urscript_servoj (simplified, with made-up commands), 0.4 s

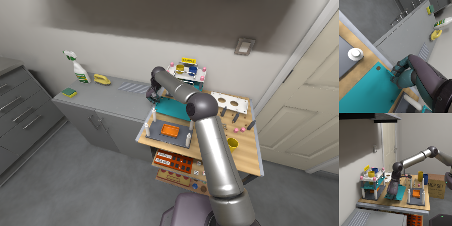R joints -31 63 19 41 -10 59 -59, 608 437 907, 24 -32 -92, -6 94 -34, 1, tips 15 38 124, 23 55 125, 3 53 124, -10 43 56, -21 38 54. Torso joints 634. Base. Camera 18 178 1517, 64 19 -75, 28 -96 0
servoj([-0.5375, 1.0954, 0.3373, 0.7074, -0.1700, 1.0323, -1.0300])
rq_move(252)
set_thumb([0.015, 0.038, 0.124])
set_index([0.023, 0.055, 0.125])
set_middle([0.003, 0.053, 0.124])
set_ring([-0.010, 0.043, 0.056])
set_little([-0.021, 0.038, 0.054])
set_torso([0.634])
set_base([0.000, 0.000, 0.0000])

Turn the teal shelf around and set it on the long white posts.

servoj([-0.5437, 1.0838, 0.3354, 0.6769, -0.1716, 1.0770, -1.0274])
rq_move(255)
set_thumb([0.018, 0.065, 0.112])
set_index([0.021, 0.042, 0.120])
set_middle([0.005, 0.042, 0.118])
set_ring([-0.010, 0.044, 0.055])
set_little([-0.020, 0.038, 0.055])
